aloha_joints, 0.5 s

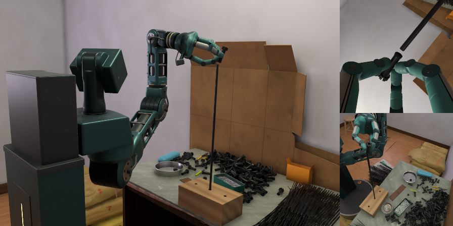R joints -27 106 75 -113 -96 -112, 497 -51 1289, 65 -69 -32, 66 72 -22, 4, tips 0 -19 152, 5 3 147, -6 3 147. Torso joints 326. Camera -410 -768 1303, 67 71 -19, 73 -68 2
[-0.471, 1.842, 1.307, -1.971, -1.674, -1.962, 0.03, 0.000, -0.019, 0.152, 0.005, 0.003, 0.147, -0.006, 0.003, 0.147, 0.326]

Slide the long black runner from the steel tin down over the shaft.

[-0.473, 1.829, 1.327, -1.975, -1.678, -1.985, 0.16, 0.000, 0.012, 0.132, -0.021, -0.013, 0.122, 0.020, -0.012, 0.122, 0.326]
